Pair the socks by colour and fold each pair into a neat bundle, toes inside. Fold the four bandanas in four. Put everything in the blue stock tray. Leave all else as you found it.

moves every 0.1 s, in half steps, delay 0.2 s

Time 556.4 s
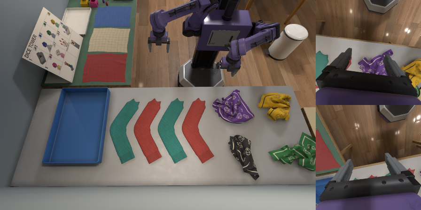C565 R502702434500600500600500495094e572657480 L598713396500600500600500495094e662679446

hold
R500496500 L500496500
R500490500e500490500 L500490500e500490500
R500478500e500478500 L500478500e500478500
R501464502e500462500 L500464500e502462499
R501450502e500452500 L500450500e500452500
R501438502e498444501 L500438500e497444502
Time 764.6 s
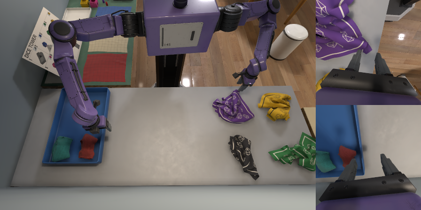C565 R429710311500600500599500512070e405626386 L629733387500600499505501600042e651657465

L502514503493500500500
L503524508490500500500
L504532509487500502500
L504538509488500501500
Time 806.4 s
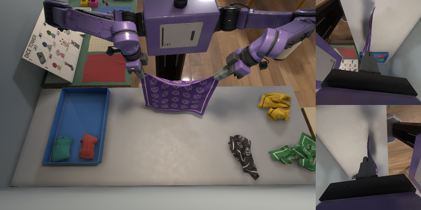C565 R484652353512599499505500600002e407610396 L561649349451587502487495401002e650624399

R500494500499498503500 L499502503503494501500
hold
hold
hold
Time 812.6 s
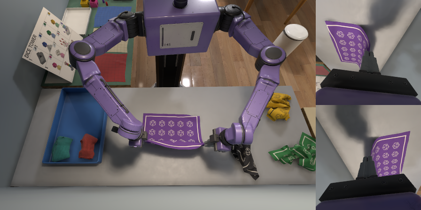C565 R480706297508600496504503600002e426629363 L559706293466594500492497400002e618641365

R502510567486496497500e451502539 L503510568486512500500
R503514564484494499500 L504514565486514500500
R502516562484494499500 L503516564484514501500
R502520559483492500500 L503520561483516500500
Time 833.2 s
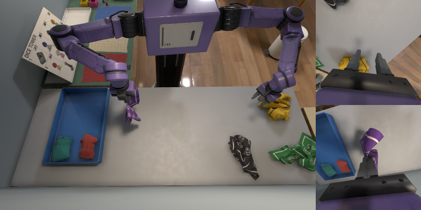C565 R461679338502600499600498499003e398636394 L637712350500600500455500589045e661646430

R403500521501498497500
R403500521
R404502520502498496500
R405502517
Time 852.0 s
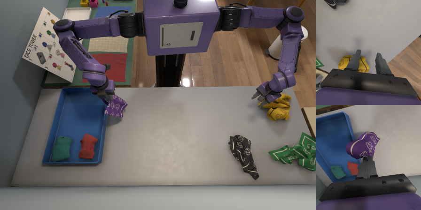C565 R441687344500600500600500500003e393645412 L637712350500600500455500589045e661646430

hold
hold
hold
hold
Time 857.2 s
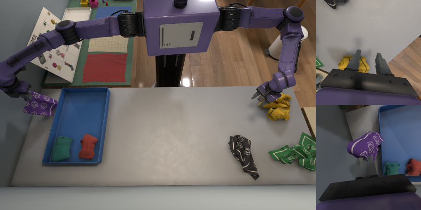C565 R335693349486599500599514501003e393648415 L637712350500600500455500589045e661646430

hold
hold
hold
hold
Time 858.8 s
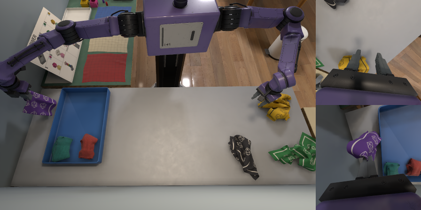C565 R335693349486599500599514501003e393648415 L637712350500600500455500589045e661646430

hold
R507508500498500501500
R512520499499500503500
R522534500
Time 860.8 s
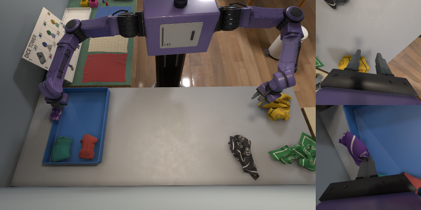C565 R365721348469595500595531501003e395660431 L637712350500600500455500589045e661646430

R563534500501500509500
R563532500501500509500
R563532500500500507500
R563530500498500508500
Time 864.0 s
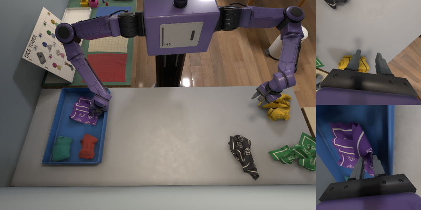C565 R405740348454589500589546500028e394649411 L637712350500600500455500589045e661646430

R507486500501500494503
R513472498500500490506
R517452500500500483500
R514438500500498478503
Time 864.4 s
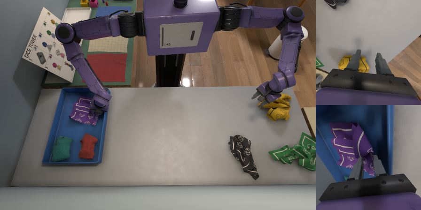C565 R406739348456590500590544500034e393650412 L637712350500600500455500589045e661646430

R502428499501500473500
R486422497501500470503
R466424497500500468500
R449428496500500468500
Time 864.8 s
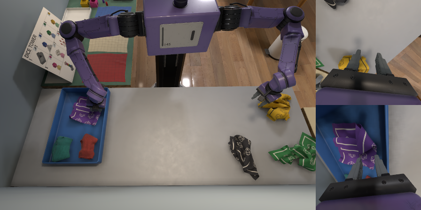C565 R407728347469595500595531500040e393656423 L637712350500600500455500589045e661646430

R439438496501500470500
R434446497502500472500
R432456496502500474500
R432466496501500477500
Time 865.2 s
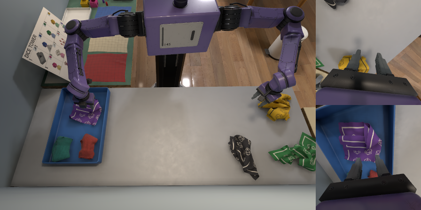C565 R398717347486599500599514501040e395660430 L637712350500600500455500589045e661646430

R437476497499500481500
R450482498500500486500
R467490498
hold
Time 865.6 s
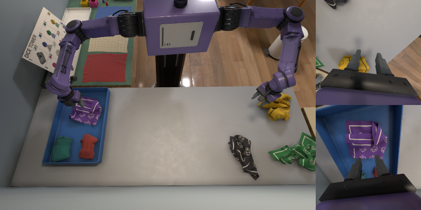C565 R388712346499600500600501501040e395661430 L637712350500600500455500589045e661646430

hold
hold
hold
hold
R503500498 B500500499
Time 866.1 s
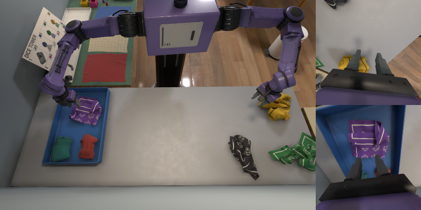C565 R386712346500600500600500501040e395660430 L637712350500600500455500589045e661646430

L499500498 B500500497
R504500495 L497500495500502500500 B500500495
R504500495500498500500 L494500492 B500500493
R504500492 L492500491 B500500492
R506500488 L493500493500502500500 B500500490
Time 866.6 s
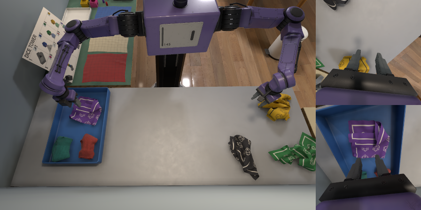C565 R386712347500600500600500500040e394660431 L636712349500600500456500590045e661646428

R511500485500496500500 L493500493 B500500489
R514500481 L494500492500502500500 B500500487
R517500479500494500500 L493500493500502500500 B500500486
R518500473500494500500 L493500493500502500500 B500500484
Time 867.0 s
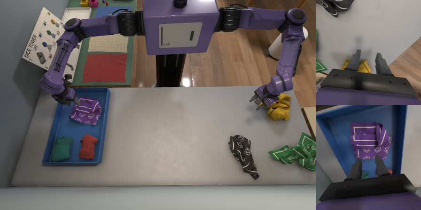C565 R384712349500600500600500499040e394659432 L632712345500600500459500591045e660644422

R520498469500494500500 L494500495 B500500483
R523498467500494500500 L494500495500502500500 B500500482
R525500463500492500500 L497500495 B500500481
R528500459499492498500 L495500496 B500500480
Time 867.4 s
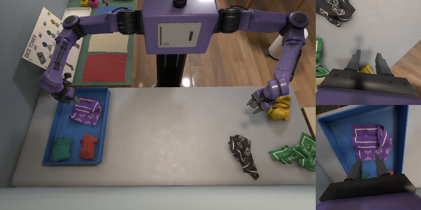C565 R383712351500600500600500497040e392656434 L626712339500600500464500593045e659643414

R529500458499492498500 L495500496500502500500 B500500478
R531498454497492499500 L494500495 B500500477
R533500453498490501500 L494498495 B500500476
R533500450500488500500 B500500476
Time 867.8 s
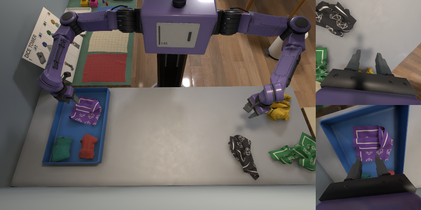C565 R382712353500600500600500496040e390651436 L619712333500600500471500596045e656642405

R536500446500488500500 L496500498 B500500476
R537500445500488500500 L498500497 B500500475
R538498442500488500500 L498500497500502500500 B500500474
R538498442500488500500 L498500497 B500500473
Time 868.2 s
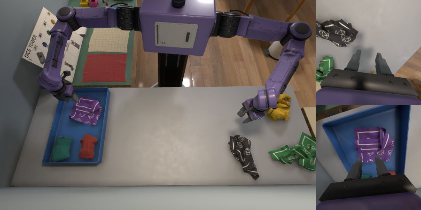C565 R381712354500600500600500496040e389644436 L610712326500600500478500597045e653642395

R539498441500488500500 B500500474
R541500440497488499500 L497500499 B500500474
R543500439497488499500 B500500474
R542500437497488499500 B500500473
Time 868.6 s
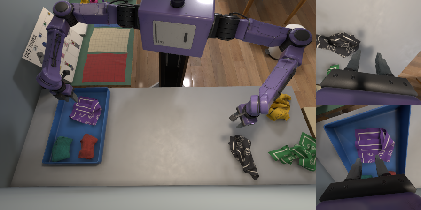C565 R380712355500600501600500495040e389638436 L601712320500600500486500599045e649641385

R542498437500488500500 B500500473
R540500438500488500500 B500500473
R542500437500488500500 B500500474
R542500437500486500500 B500500475
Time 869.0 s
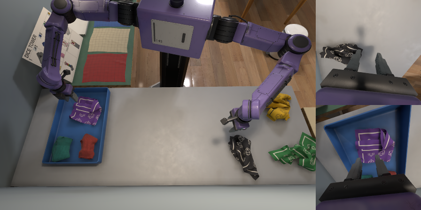C565 R380712355500600500600500494040e390634435 L591712314500600500493500600045e644641376

R542498437498486501500 L503500501 B500500475
R540500438500488500500 B500500475
R539500441497488499500 L504500502 B500500476
R538500442499488498500 B500500478
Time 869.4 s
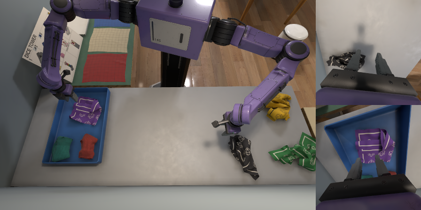C565 R380712355499600500600501495040e392631434 L582712310500600500500500600045e639641368

R538498442498488501500 L504500502500498500500 B500500479
R536498443500488500500 L507500503 B500500479
R536500446500490500500 B500500480
R533500450500490500500 L507500503 B500500481
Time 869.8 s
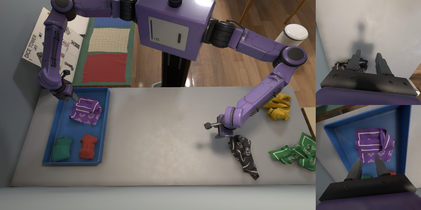C565 R380712355500600500600500495040e394630433 L574712307500600500506500600045e634642362

R533500453500490500500 B500500483
R530498455498490501500 L507500503500498500500 B500500484
R529500458500492500500 L507500503 B500500485
R528500459500492500500 L509500503 B500500487
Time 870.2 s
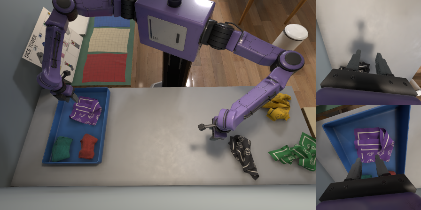C565 R381712354500600500600500496040e396629431 L568712305500600500511500599045e631642357

R525500463500492500500 L509500503 B500500488
R522500465e511510473 L509500503500498500500 B500500490
R520500469497494499500e508508477 L508500502 B500500491
R518500473e507508478 L509498503 B500500493
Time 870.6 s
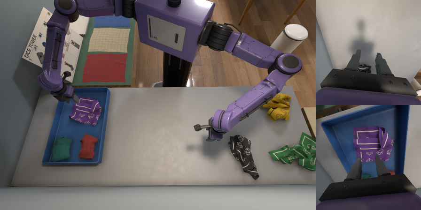C565 R382712352500600501600500497040e398630430 L564712304500600500514500599045e629644355

R516498477500496500500e508506480 L509498503500498500500 B500500495
R514500481500496500500e507504483 L509498503 B500500497
R513500484500496500500 L509500503500498500500
R519500475500494500500 L508500502500498500500 B501500499
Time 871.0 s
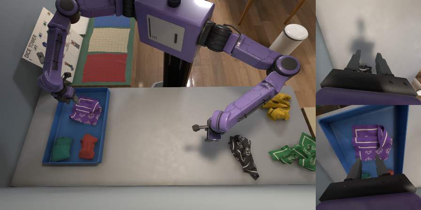C565 R383712351500600500600500497040e399631429 L563712304500600500514500599045e628645355

R520500476500494500500 L507500503 B502500498
R520500484 L503500501 B504500497
R514500495 L499502498 B505500495
R515500504500498500500 L494500499 B507500493
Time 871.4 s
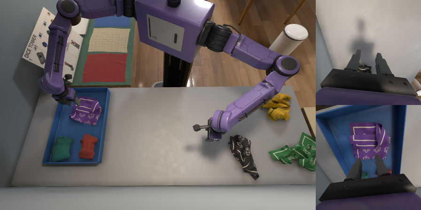C565 R385712347500600500600500500040e400631425 L563712303500600500514500599045e628646355

R517500507500498500500 L490500500500502500500 B509500491
R521500510500496500500 L489498498 B512500490
R527500508500496500500 L491500497 B513500489
R532500507500496500500 L492500496500502500500 B514500487
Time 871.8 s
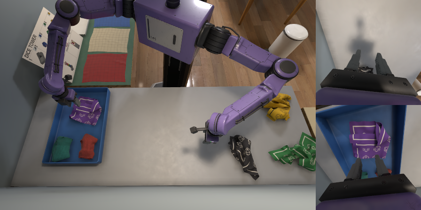C565 R385712348500600500600500499040e398630426 L558712300500600500516500599045e624645349

R536500507500496500500 L492500498 B515500486
R537498508500494500500 L492500498 B516500485
R541500506500494500500 B517500485
R542502505500492500500 L494500499 B517500484
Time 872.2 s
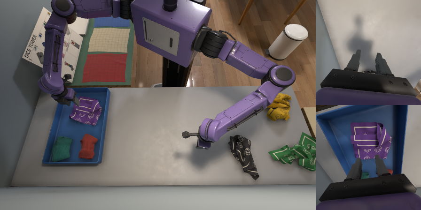C565 R384712349499600500600501498040e394628427 L549712293500600500521500598045e616644339

R546500502 L496500498500502500500 B517500484
R547500501499492498500e499496503 L497500499 B517500484
R547500501499492498500e499498503 B518500485
R546500500502492499500e502498499 B517500485
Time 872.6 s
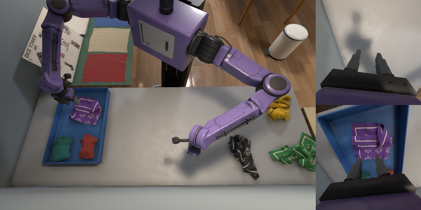C565 R383712350499600500600501497040e390626428 L538712286500600500525500597045e607643328

R546500500502492499500 B516500485
R545500498 B515500485
R542498498500494500500 L504498502 B515500487
R539500497500494500500 L506498501500498500500 B514500488
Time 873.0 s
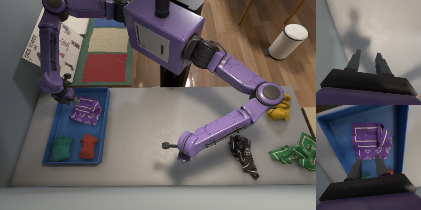C565 R383712349500600500600500498040e386626427 L527712280500600500530500595045e599643319

R535500495500492500500 L506500501 B512500490
R533500494 L507500500 B510500491
R529498492500494500500 L508500502500498500500 B508500493
R524498493 L511498502 B506500494
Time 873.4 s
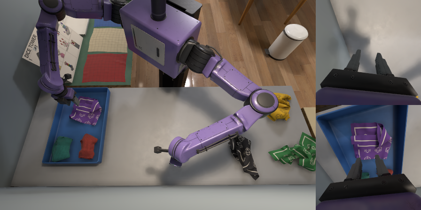C565 R384712349500600500600500498040e384624426 L520712276500600500532500595045e593644313

R519500492500496500500 L511500502 B504500496
R514500493500496500500 L511500502500498500500
R512500492 L511500502
R509498492 L511498502500496500500
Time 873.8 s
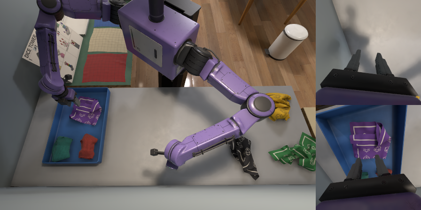C565 R385712348499600500600501499040e384624424 L518712274500600500533500594045e592645312

R505498494499498498500
hold
L501500502500500500500
R498502501500500500500
